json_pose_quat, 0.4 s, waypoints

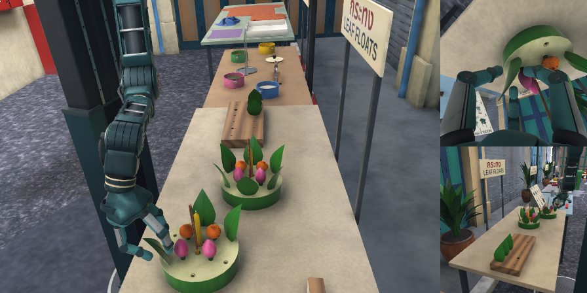R 311 -355 93, 44 6 -90, 62 70 35, 43, tips 0 -30 153, 25 14 152, -26 15 153. Base. Camera 690 -760 629, -40 77 -50, 90 42 -8
{"arm": {"position": [0.311, -0.355, 0.093], "rotation": [0.196, 0.369, 0.901, 0.115], "gripper": 0.043, "thumb": [0.000, -0.030, 0.153], "index": [0.025, 0.014, 0.152], "middle": [-0.026, 0.015, 0.153]}, "base": [0.000, 0.000, 0.000]}

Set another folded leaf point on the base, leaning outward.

{"arm": {"position": [0.284, -0.362, 0.151], "rotation": [0.198, 0.367, 0.902, 0.113], "thumb": [0.000, -0.030, 0.152], "index": [0.026, 0.015, 0.152]}}
